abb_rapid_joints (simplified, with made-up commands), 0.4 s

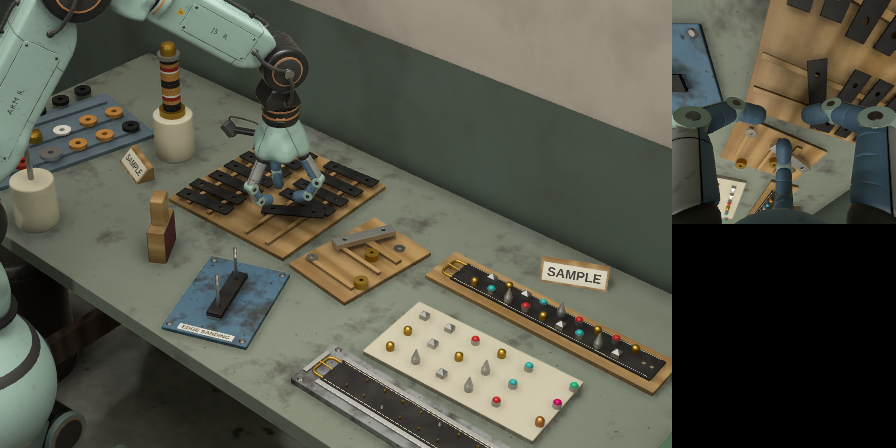R joints 28 17 100 6 53 -22, 415 -224 81, 0 -1 -100, 99 -16 0, 40, tips 0 -28 133, 24 14 133, -24 14 133. Torso joints 147. Base. Camera -756 -1236 1133, 65 49 -58, 62 -78 2
MoveAbsJ [28.0,16.9,99.7,6.0,53.2,-22.1], v10, fine, tool0;
g_MoveTo 39.7;
Set_thumb [0.0,-28.2,132.6];
Set_index [23.9,13.9,132.7];
Set_middle [-24.0,13.7,132.7];
Set_torso [146.6];
Set_base [0.0,0.0,0.0];

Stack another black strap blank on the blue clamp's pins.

MoveAbsJ [24.9,19.9,96.6,4.4,51.7,-36.1], v100, fine, tool0;
g_MoveTo 41.1;
Set_thumb [0.0,-28.4,132.6];
Set_index [24.1,13.9,132.7];
Set_middle [-24.4,14.0,132.7];
Set_base [-0.1,0.0,0.0];
